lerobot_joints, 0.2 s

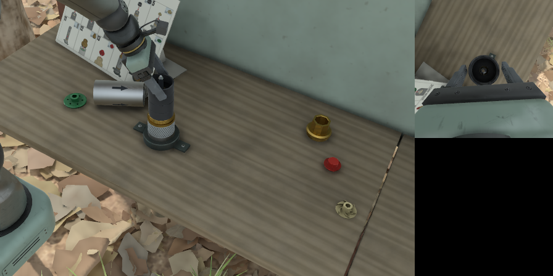R joints 16 12 10 123 -48 36 -89, 490 -139 192, 25 -43 -87, -86 -50 0, 80. Torso joints 539. Base. Camera -305 -671 967, 63 31 -71, 50 -87 6
{"j1.pos": 15.5, "j2.pos": 12.0, "j3.pos": 10.4, "j4.pos": 123.1, "j5.pos": -47.8, "j6.pos": 36.2, "j7.pos": -88.8, "grip.pos": 73, "t1.pos": 538.9, "forward.pos": 0.0, "left.pos": 0.0, "turn_left.pos": 0.0}

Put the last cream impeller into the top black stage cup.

{"j1.pos": 15.8, "j2.pos": 10.8, "j3.pos": 10.8, "j4.pos": 122.8, "j5.pos": -46.3, "j6.pos": 37.3, "j7.pos": -90.4, "grip.pos": 73, "t1.pos": 538.9, "forward.pos": 0.0, "left.pos": 0.0, "turn_left.pos": 0.0}
